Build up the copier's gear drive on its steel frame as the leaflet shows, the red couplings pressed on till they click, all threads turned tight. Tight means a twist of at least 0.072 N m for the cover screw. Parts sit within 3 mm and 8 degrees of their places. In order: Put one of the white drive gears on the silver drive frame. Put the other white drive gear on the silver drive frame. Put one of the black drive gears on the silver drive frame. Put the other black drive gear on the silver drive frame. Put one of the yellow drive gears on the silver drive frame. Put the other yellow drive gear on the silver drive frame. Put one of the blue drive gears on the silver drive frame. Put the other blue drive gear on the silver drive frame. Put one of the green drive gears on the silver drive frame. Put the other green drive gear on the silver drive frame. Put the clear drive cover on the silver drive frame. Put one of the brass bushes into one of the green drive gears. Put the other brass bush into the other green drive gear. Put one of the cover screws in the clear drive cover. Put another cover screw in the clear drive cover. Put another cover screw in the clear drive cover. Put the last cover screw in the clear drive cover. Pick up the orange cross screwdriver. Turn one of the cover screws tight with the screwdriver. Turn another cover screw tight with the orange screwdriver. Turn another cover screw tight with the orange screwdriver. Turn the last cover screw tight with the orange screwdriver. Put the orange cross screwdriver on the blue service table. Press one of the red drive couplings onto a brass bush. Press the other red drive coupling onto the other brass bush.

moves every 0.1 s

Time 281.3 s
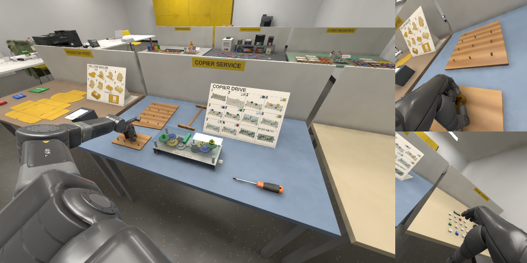C540 R636595247524591535551458575096t515488623i521606624m504606625r487607622l472604602e591588141 L398648417513599504533500405013t517474607i517435608m506457574r490460566l478461560e392568321 E537538

Lt500499499i500502499m500500499r500500499l501500499
Lt500496498i501504497m501500497r500500497l501500497
Lt500494498i501506497
Lm500500497r500500497l501500497
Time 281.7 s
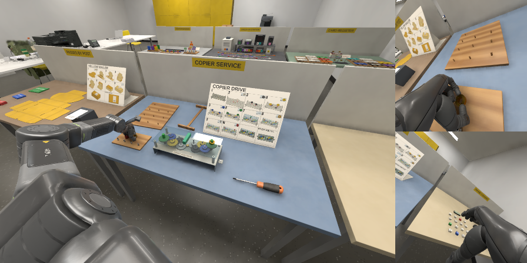C540 R636595247524591535551458575096t515488623i521606624m504606625r487607622l472604602e591588141 L398648417513599504533500405012t517473606i518435607m507457572r490460564l479461557e392568321 E537538

Lt500494498i501508497m500500497r500500497l501500497
Lm500500497r500500497
Lm500500497r500500497l500500498
Lm500500497r500500497l500500498
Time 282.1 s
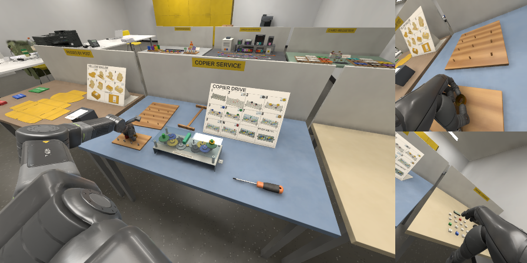C540 R636595247524591535551458575096t515488623i521606624m504606625r487607622l472604602e591588141 L398648418513599504533500405011t517472606i517435608m506457568r491460560l479461554e392568321 E537538

hold
L501496501m500500497r499499498l500499498
L501491501
L504483496
